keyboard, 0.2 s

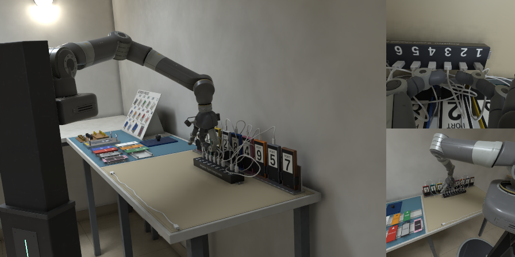R 35 450 1774, 2 100 7, -44 -5 90, 15, tips 0 -20 158, 30 122 160, 0 18 160, -30 123 159. Base. Camera 537, -1 19 98, 100 7 0

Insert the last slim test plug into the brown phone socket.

> r30 s1 x1 index 0 1 -1
